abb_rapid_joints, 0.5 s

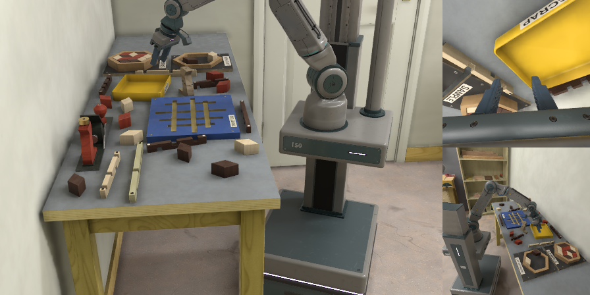R joints 61 27 -34 93 14 39 6, 73 -612 96, -10 -43 -90, 97 -23 0, 46. Torso joints 335. Base. Camera 1702 238 648, -84 -31 -45, -34 94 -2
MoveAbsJ [60.9,26.9,-34.3,93.0,13.5,38.8,6.0], vmax, fine, tool0;
g_MoveTo 45.6;
Set_torso [334.9];
Set_base [0.0,0.0,0.0];

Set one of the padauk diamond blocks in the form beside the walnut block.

MoveAbsJ [56.2,34.0,-30.3,81.1,14.0,42.4,8.3], vmax, fine, tool0;
